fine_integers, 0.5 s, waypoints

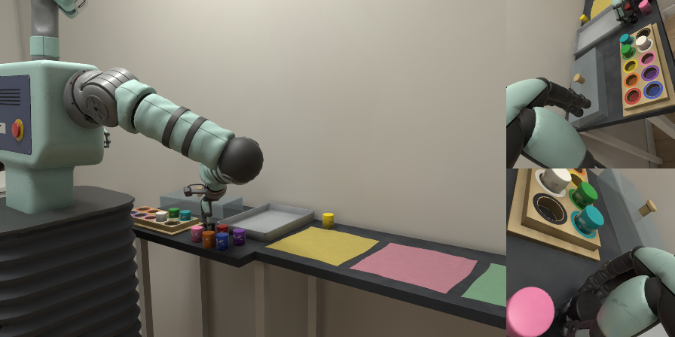R 363 -172 33, 0 0 -100, 57 82 0, 27, tips 13 19 105, 18 57 105, 4 59 105. L 301 312 234, 0 0 -100, -58 82 0, 81, tips 13 10 103, 18 -89 104, 3 -90 105. Base. Camera -512 -1113 429, 74 65 -18, 66 -75 -2
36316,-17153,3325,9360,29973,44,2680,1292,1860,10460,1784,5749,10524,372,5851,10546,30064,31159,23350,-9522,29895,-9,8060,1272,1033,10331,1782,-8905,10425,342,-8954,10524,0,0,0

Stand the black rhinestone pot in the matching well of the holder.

36307,-17215,5636,9360,29973,45,1171,1328,2817,10290,1747,5179,10405,407,5410,10424,30076,31146,23350,-9523,29894,-4,8060,1272,1032,10332,1784,-8905,10426,342,-8954,10524,2,0,0
